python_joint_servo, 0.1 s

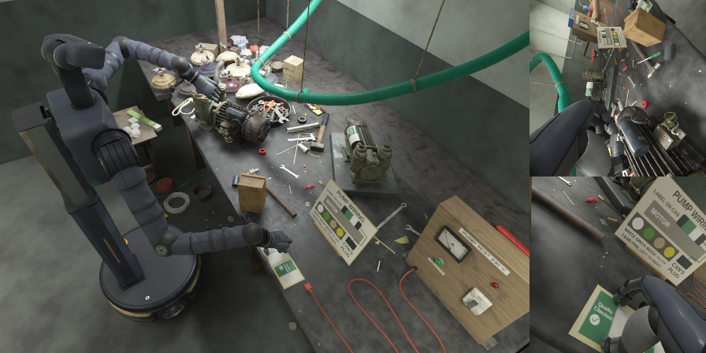R joints 0 31 34 86 41 -71 -27, 443 -571 776, -2 0 -100, 99 -11 -2, 56, tips 15 11 124, 24 83 126, 6 82 125, -10 41 66, -21 39 59. L joints 97 48 -97 111 73 -45 -14, 568 111 1027, 49 12 -87, -24 97 0, 4, tips 18 -34 107, 18 -61 108, 7 -44 74, -10 -40 66, -22 -39 60. Torso joints 691. Base. Camera 33 -1117 1932, 37 57 -73, 83 -55 0
right.servo_j([0.005, 0.540, 0.602, 1.509, 0.718, -1.248, -0.463])
right.gripper.move(0.056)
right.move_thumb(0.015, 0.011, 0.124)
right.move_index(0.024, 0.083, 0.126)
right.move_middle(0.006, 0.082, 0.125)
right.move_ring(-0.010, 0.041, 0.066)
right.move_little(-0.021, 0.039, 0.059)
left.servo_j([1.699, 0.838, -1.693, 1.945, 1.270, -0.777, -0.240])
left.gripper.move(0.004)
left.move_thumb(0.018, -0.034, 0.107)
left.move_index(0.018, -0.061, 0.108)
left.move_middle(0.007, -0.044, 0.074)
left.move_ring(-0.010, -0.040, 0.066)
left.move_little(-0.022, -0.039, 0.060)
torso.move(0.691)
base.move(0.000, 0.000, 0.000)

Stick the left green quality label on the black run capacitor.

right.servo_j([0.004, 0.538, 0.600, 1.496, 0.719, -1.243, -0.469])
right.gripper.move(0.033)
right.move_thumb(0.016, 0.032, 0.121)
right.move_index(0.023, 0.072, 0.124)
right.move_middle(0.006, 0.073, 0.123)
right.move_ring(-0.010, 0.041, 0.063)
right.move_little(-0.021, 0.039, 0.057)
left.servo_j([1.699, 0.834, -1.693, 1.942, 1.271, -0.779, -0.240])
left.move_thumb(0.018, -0.033, 0.107)
